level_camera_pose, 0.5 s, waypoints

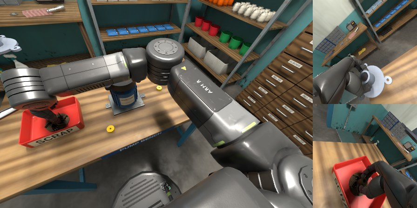R -346 388 203, 0 100 0, -87 0 48, 20, tips 14 28 124, 23 63 125, 7 62 125, -10 43 56, -22 42 51. L -486 182 354, 0 100 0, 43 0 -90, 32, tips 15 -23 124, 24 -70 125, 6 -70 125, -11 -43 56, -22 -41 51. Base. Camera 1244, 6 80 60, 100 -8 0
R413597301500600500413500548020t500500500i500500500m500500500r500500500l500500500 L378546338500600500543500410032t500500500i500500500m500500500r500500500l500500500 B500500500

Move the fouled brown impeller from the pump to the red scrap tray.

R414572302500600500413500549038t501493500i500510500m500512500r500497507l500498507 L378545338500600500543500410018t502480495i499509498m500508497l501500501
